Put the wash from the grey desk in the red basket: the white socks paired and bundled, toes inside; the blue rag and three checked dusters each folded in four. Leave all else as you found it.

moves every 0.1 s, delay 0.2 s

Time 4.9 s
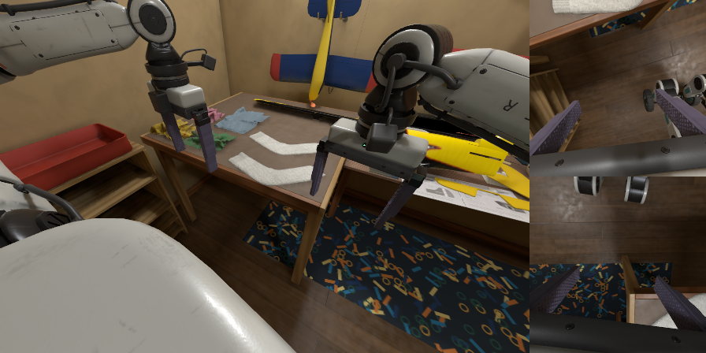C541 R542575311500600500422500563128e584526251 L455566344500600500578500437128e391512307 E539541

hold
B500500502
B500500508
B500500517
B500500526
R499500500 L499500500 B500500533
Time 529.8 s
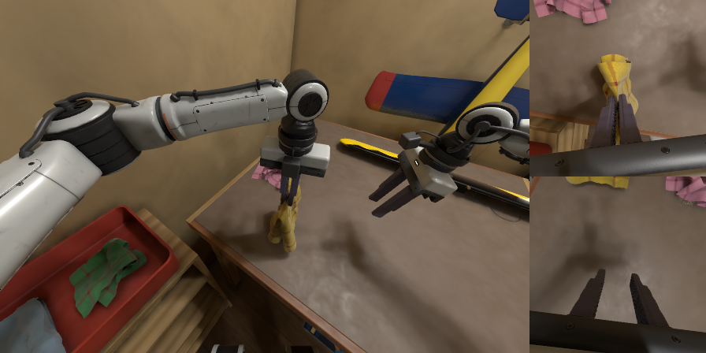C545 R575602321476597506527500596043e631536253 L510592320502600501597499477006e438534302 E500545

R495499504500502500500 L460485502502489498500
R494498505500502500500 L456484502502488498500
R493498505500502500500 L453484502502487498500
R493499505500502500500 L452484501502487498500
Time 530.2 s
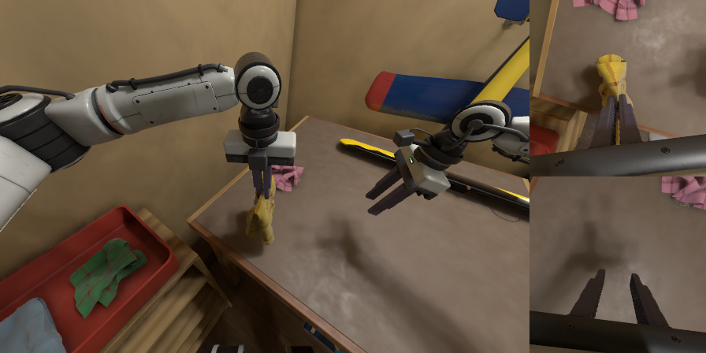C545 R573601323476597507529500596043e630535256 L491585321505600506600496494006e419531300 E500545

R492499506501502500500 L451486500502487498500
R491499506501503500500 L451489499502487498500
R491499506500503500500 L453492496501487498500e459497474
R490500507500502500500 L456495494501487497500
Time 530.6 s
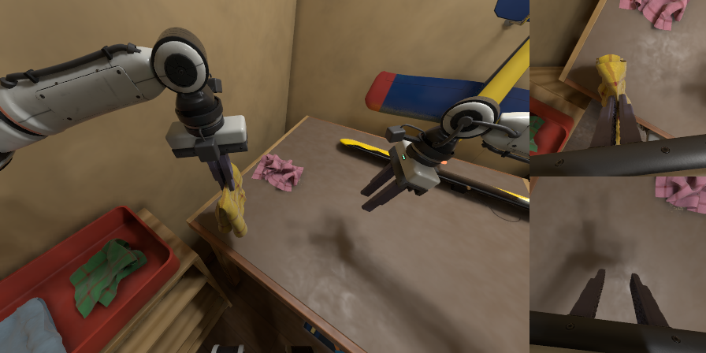C545 R569601326477597508533500594043e629535259 L469580321507599510599491514006e398531291 E500545

R489500509500502500500 L456498493501487496500
R486500510500503499500 L455500491501487496500
R483500512500503499500e489495517 L454500488501486495500
R481500514500503499500 L453500486502486494500
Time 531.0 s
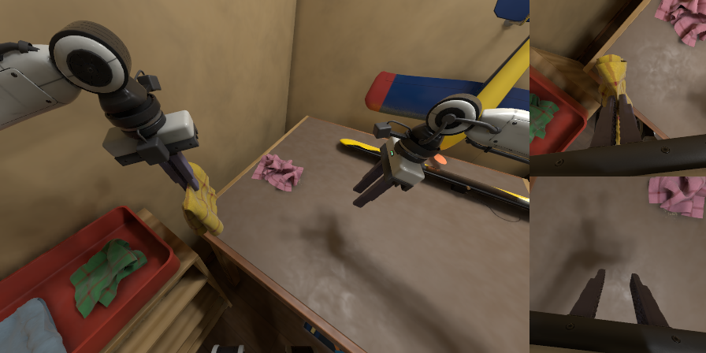C545 R563601330478597509536500593043e626535264 L449579317511598515593484534006e380532275 E500545

R480499516499503499500 L452500484503486493500
R479499517499503499497 L453500482504486493500
R478500516500504499500 L454500480504487493500
R478500516501504499500 L456499479505487492500
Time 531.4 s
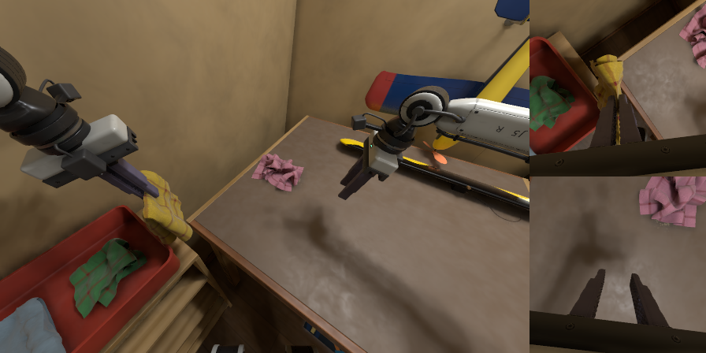C545 R555600336479598508540501592043e619533274 L431579311517596522583474550006e365535249 E500545

R479500516500503499500 L459500477506488492500
R481500515500503499500 L462500476506490493500
R482501515501503500500e491501508 L465502474506491493500e512503425
R483501515501503500500e484500513 L467504471506492492500
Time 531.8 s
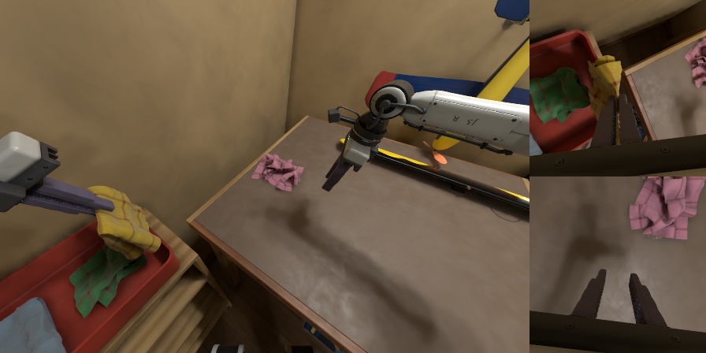C545 R546600343482598509545500589040e610532283 L413578301524591534569459560006e362535214 E500545

R483502515500503500500e481497514 L467507468507493490500
R483504515500503500500e481498513 L466511467507494489495
R484504515500503500500e481501512 L467512467508495489500
R484504515500503500500e482503511 L468513467508496490500e538519454
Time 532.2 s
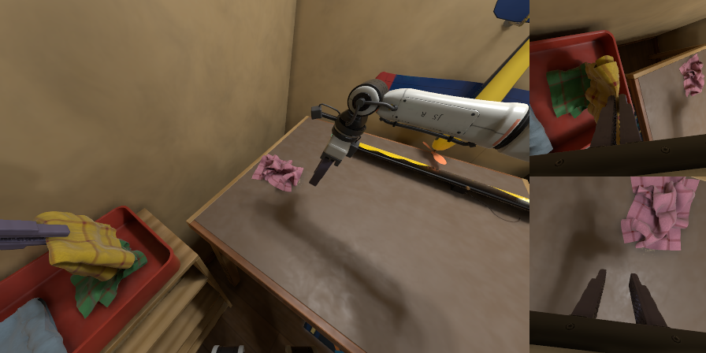C545 R538602351482598510550500587040e602532289 L396582285534581548553441561005e374541182 E500545

R485504514501503500500 L471513469508496491500
R487504513501503500500 L474512472507497492500
R491504510 L480510478505498494500
R493502507500501500500 L486507484504499495500e508483491
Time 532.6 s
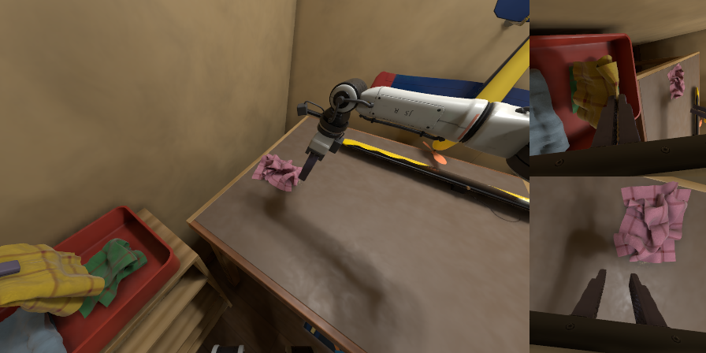C545 R532604356482598511553500585040e594534293 L385587274541570559542428556004e389550167 E500545

R495501505 L490505489503499497500e502461493
R498501502 L494502495e501475496
Le501493498
L500500500
